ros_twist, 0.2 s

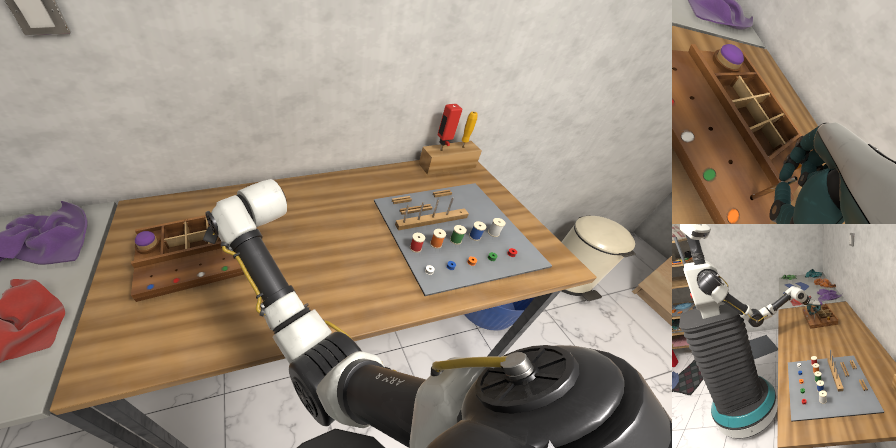R 629 -199 886, 12 -5 -99, 98 14 11, 0, tips 17 36 106, 19 53 108, 7 45 65, -10 42 58, -21 40 53. Base. Head -37 43. Camera 76 -53 1453, 56 -44 -70, -60 -80 2

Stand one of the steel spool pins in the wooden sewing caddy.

twist: {linear: {x: 0.004, y: -0.002, z: -0.016}, angular: {x: 0.00, y: 0.00, z: 0.00}}
gripper: {position: 0.000}
thumb: {thumb_x: 0.000, thumb_y: 0.000, thumb_z: 0.000}
index: {index_x: 0.000, index_y: 0.000, index_z: 0.000}
middle: {middle_x: 0.000, middle_y: 0.000, middle_z: 0.000}
ring: {ring_x: 0.000, ring_y: 0.000, ring_z: 0.000}
little: {little_x: 0.000, little_y: 0.000, little_z: 0.000}
cmd_vel: {linear: {x: 0.000, y: 0.000}, angular: {z: 0.00}}
head: {pan: 0.00, tilt: 0.00}
